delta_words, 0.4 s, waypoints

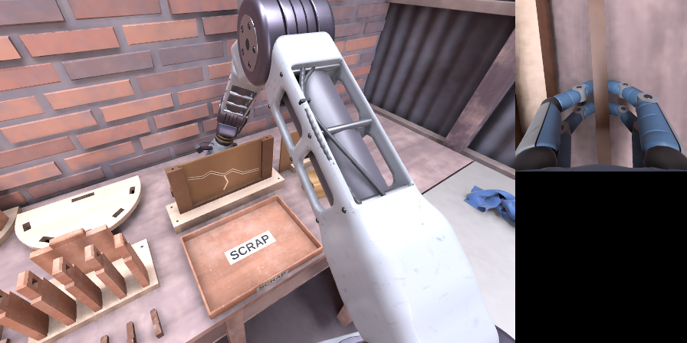R -155 558 617, -32 95 -4, -49 -12 86, 13, tips 19 -15 146, 18 14 146, -18 14 145, -18 -15 146. Base. Head -12 41. Camera 581, 0 66 75, 100 0 0

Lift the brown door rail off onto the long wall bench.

R up 1 close 4t500499501i500500500m500500500r500500500 E501500
